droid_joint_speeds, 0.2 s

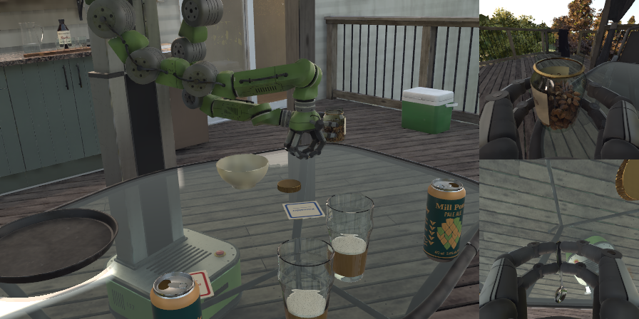R joints -28 33 31 34 139 121 -76, 577 71 36, -1 1 -100, -46 -89 0, 3, tips 18 -10 129, 18 9 130, -18 9 130, -18 -9 130. L joints -1 -31 29 91 99 34 -24, 551 303 74, 88 44 -17, 45 -89 0, 66, tips 19 41 146, 18 -42 146, -18 -42 146, -18 40 146. Torso joints 605. Camera 1283 -1107 518, -60 73 -33, 78 62 -5

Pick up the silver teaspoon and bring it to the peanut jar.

[-0.01, -0.03, 0.08, 0.01, -0.06, 0.11, -0.05, 1.00, 0.000, 0.000, 0.000, 0.000, 0.000, 0.000, 0.000, 0.000, 0.000, 0.000, 0.000, 0.000, 0.00, 0.00, 0.00, 0.00, 0.00, 0.00, 0.00, 0.59, 0.000, 0.000, 0.000, 0.000, 0.000, 0.000, 0.000, 0.000, 0.000, 0.000, 0.000, 0.000, 0.000]
